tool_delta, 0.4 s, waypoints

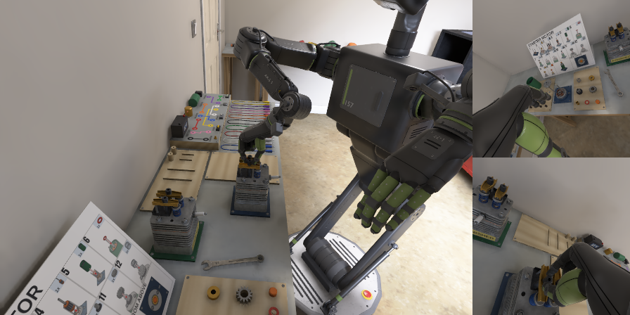R 53 475 684, -3 100 0, -92 -2 38, 2, tips 14 36 124, 16 60 125, 7 45 62, -10 43 56, -22 42 51. L 260 313 329, 0 100 0, 90 0 43, 96, tips 15 12 123, 21 -106 124, 4 -106 125, -13 -107 122, -28 -104 102. Base. Camera 652, 1 56 83, 100 -2 0

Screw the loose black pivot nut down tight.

R500499500500500481501t500498500i500502500m500500500r500500500l501499500 L499500500 B500500500
